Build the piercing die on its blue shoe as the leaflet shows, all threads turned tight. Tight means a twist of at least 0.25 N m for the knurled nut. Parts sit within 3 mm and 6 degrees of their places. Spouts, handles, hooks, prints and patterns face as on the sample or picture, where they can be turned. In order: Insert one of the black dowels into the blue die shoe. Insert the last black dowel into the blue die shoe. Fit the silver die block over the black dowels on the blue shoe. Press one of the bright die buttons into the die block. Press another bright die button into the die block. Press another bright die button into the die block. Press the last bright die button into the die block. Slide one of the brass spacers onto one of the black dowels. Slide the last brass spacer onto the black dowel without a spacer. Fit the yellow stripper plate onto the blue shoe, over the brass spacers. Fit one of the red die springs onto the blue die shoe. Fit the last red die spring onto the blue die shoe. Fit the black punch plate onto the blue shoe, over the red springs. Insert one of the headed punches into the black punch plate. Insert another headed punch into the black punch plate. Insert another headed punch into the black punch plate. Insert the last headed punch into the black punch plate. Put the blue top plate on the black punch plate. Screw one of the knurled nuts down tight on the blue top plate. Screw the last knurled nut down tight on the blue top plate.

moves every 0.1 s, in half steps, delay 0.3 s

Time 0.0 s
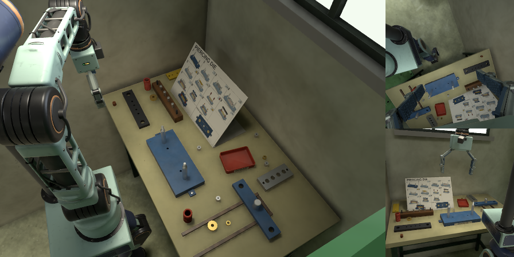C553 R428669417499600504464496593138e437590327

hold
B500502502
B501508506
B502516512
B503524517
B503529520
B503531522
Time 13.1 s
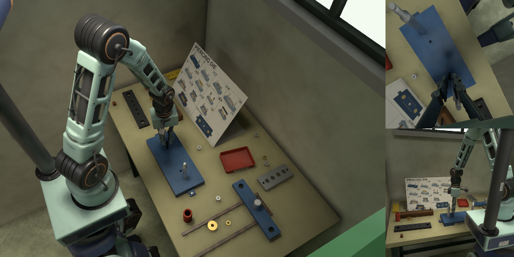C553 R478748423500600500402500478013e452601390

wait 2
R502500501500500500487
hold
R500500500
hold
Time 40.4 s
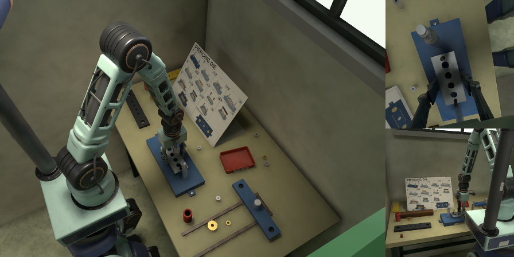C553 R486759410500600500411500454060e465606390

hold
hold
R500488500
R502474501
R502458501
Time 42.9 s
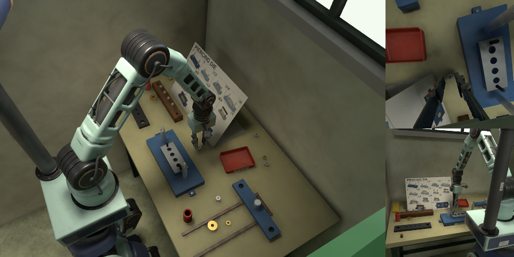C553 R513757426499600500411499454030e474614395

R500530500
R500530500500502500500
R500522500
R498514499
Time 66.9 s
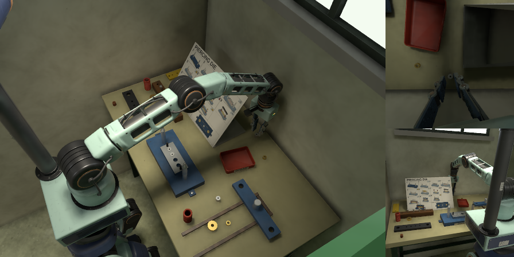C553 R577757443503600503432500574025e499660405

R502530501
R502528501
R500522500
R500514500
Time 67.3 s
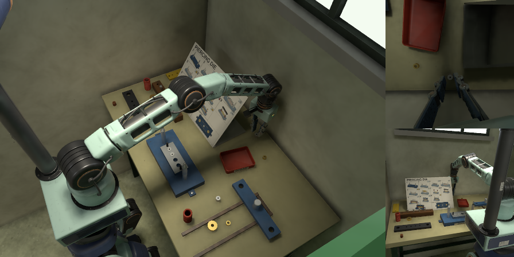C553 R577760444503600503432500574025e500662405

R500510500
hold
hold
R500500500500500500475
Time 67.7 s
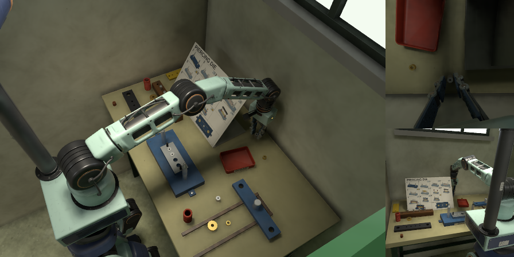C553 R577765444503600503432500574025e500665406

hold
hold
hold
hold
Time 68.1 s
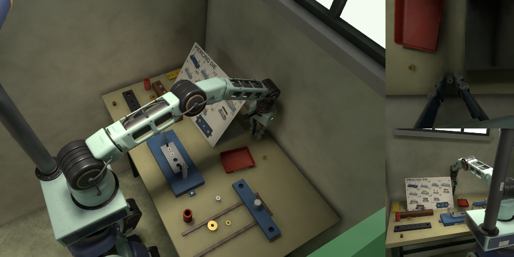C553 R577765444503600503432500574018e500665406

hold
hold
hold
R500486500
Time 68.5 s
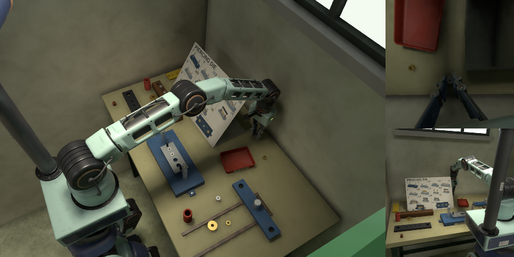C553 R577765444503600503432500574016e500665406

R498472496
R491460481500496500500
R483454461499490502500e480430493
R472452439499484502500
R462456422499480502500
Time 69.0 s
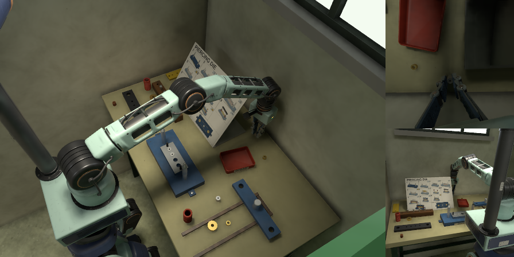C553 R576760442503600503431500573016e499659405

R453462413500478500500
R447470416500476503500
R437476419499472502500
R432478423499472502500
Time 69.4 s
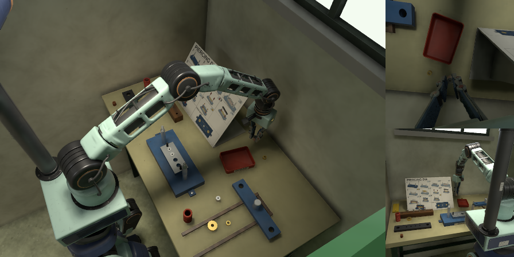C553 R569750426503600504422500562016e493638399

R426480431499472502500
R422482437498470503500
R413482446498468503500
R408480457499468502500
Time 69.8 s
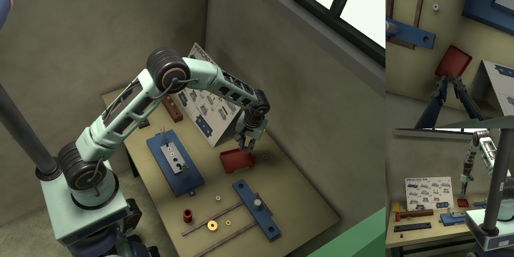C553 R554745409503600505410500544016e486620388

R403480468499470502500
R400480479499470502500
R399482490499470502500
R395484499499470502500
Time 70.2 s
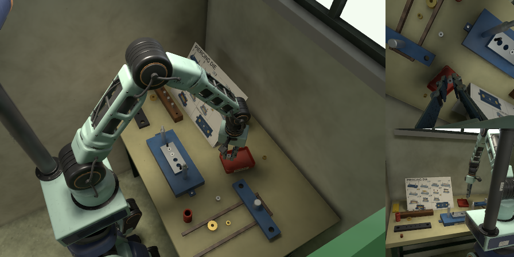C553 R534741399501600505402500522016e474607379

R397488511499472502500
R397496518499474502500
R399506525499474504500
R407516528500476503500
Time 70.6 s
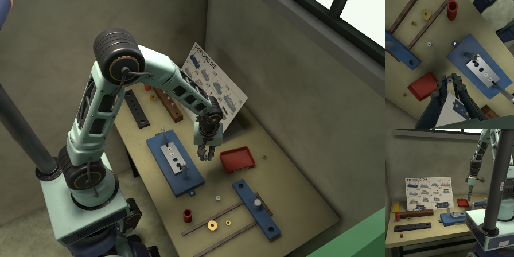C553 R511737399501600505400501499016e460598374

R427528527500482503500
R449534520499488502500
R472538512e515512528
R488532506502498501500e518512523
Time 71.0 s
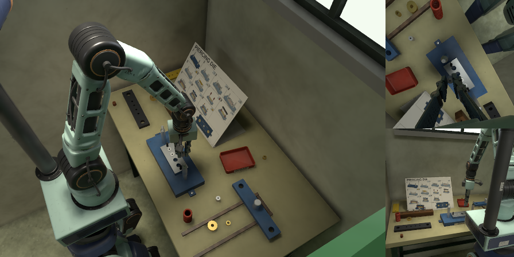C553 R491740404499600504402500482016e453596375

R496522502
R500514500
R500506500
R500504500
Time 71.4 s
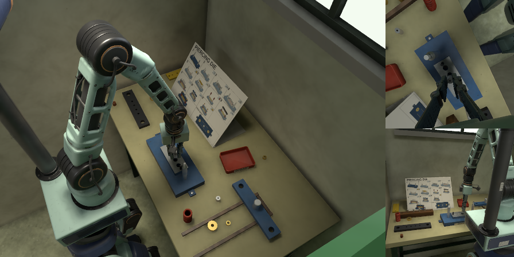C553 R487747406498600504402499479016e457599380

hold
hold
hold
R501506498
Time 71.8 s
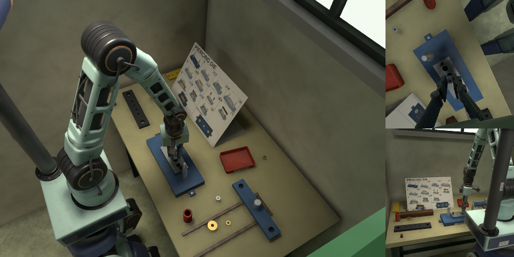C553 R487749406498600504402499479016e458599380

R501512498
R500514500
R500512500
R500512500
R500512500
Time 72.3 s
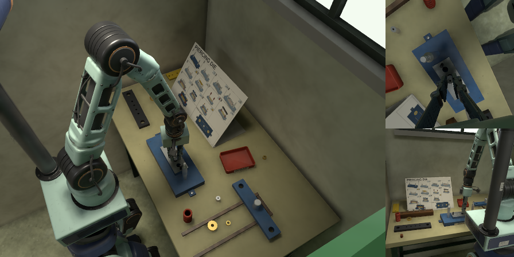C553 R488751405498600504402499479016e460600381

R500512500
R500512500
hold
R498510499498500499500
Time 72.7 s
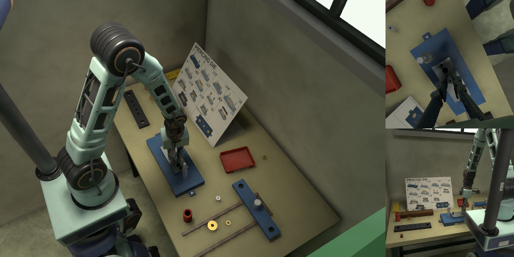C553 R488753405498600504402499479016e462601382

hold
hold
R500504500
R500502500499500502510
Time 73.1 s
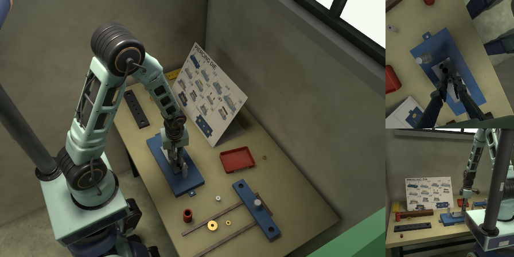C553 R488753405499600504402500479016e462602383

R500500500500500500506
R498500499500500500500
R498500499
hold
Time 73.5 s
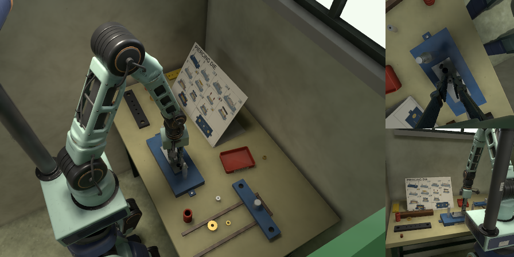C553 R488753405499600504402500479022e462602383

R500492500496500499500
R500484500491500499500
R500486503
R502494501
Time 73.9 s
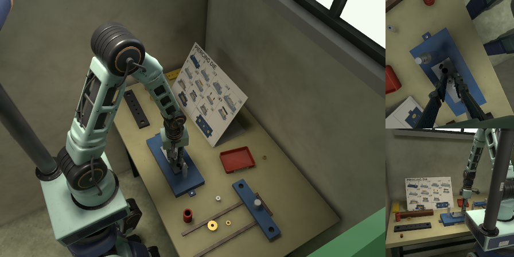C553 R487753405499600503402499479022e461601383

R503498500498500499500
hold
R499500502500500500478
hold
